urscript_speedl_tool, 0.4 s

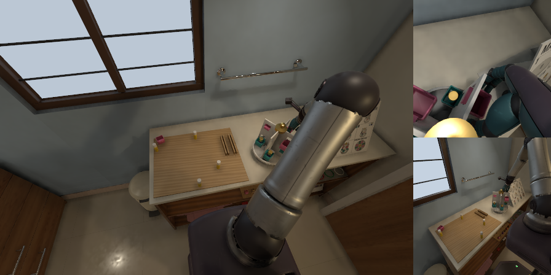R 426 674 566, -28 96 -5, 68 23 70, 56, tips 15 12 124, 24 82 125, 6 82 125, -10 40 63, -22 40 56. Base. Head -11 52. Camera 852, 0 79 61, 100 0 0

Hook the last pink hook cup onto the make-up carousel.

speedl(in_tool([0.002, -0.061, -0.162, 0.07, -0.18, -0.21]), a=5)
rq_move(101)
set_thumb([0.000, 0.000, 0.000])
set_index([0.000, 0.004, 0.000])
set_middle([0.000, 0.000, 0.000])
set_ring([0.000, 0.001, 0.005])
set_little([0.000, 0.000, 0.004])
set_base([0.000, 0.000, 0.000])
set_head([0.00, 0.00])
